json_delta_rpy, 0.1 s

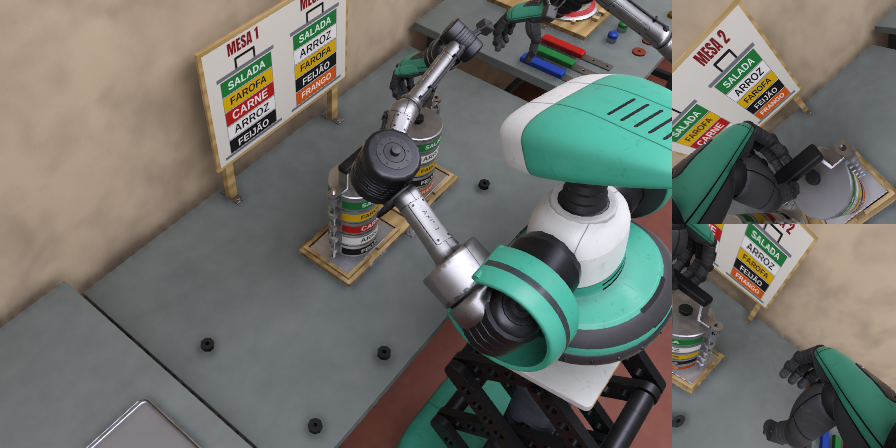R 395 -411 330, 0 0 -100, 100 0 0, 56, tips 15 11 125, 21 82 125, 4 82 125, -12 83 122, -27 84 109. L 490 -184 293, -3 -1 -100, -99 12 3, 19, tips 15 -28 125, 21 -63 125, 4 -61 124, -13 -60 121, -28 -59 109. Base. Camera -93 790 1201, 41 -50 -76, -77 -64 0

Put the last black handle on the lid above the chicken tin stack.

{"right": {"grip": 0.59}, "left": {"position": {"x": -0.1, "y": -0.3, "z": -0.6}, "grip": 0.04}}
